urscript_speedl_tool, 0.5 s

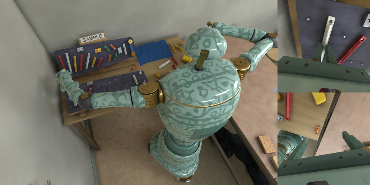R 448 944 931, -1 100 1, 62 0 79, 110. L -494 1038 665, 0 100 0, 98 0 19, 13. Base. Camera 1120, -4 84 54, 100 5 0

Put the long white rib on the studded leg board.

speedl(in_tool([0.000, 0.000, 0.000, 0.00, 0.00, 0.00]), a=5) # right
rq_move(0) # right
speedl(in_tool([0.000, 0.000, 0.021, 0.00, 0.00, 0.00]), a=5) # left
rq_move(254) # left
set_base([0.000, 0.000, 0.000])
